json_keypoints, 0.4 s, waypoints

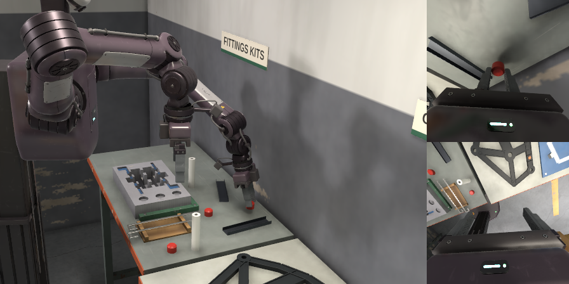R 361 -260 1157, 0 0 -100, 0 -100 0, 110. L 629 114 849, 23 -13 -96, 48 88 0, 29. Base. Camera 306 -1290 1630, 12 92 -37, 99 -12 3
{"right": {"points": [361.7, -260.2, 1277.5, 361.3, -195.0, 1157.6, 361.3, -325.0, 1157.4]}, "left": {"points": [601.7, 128.9, 965.0, 641.1, 135.3, 849.3, 617.9, 92.6, 849.3]}, "base": [0.0, 0.0, 0.000]}

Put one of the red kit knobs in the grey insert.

{"right": {"points": [360.4, -258.6, 1278.2, 360.3, -193.5, 1158.3, 360.3, -323.5, 1158.2]}, "left": {"points": [477.8, 198.9, 1003.7, 514.8, 201.6, 887.8, 495.6, 166.2, 887.8]}, "base": [-0.1, 0.0, 0.000]}
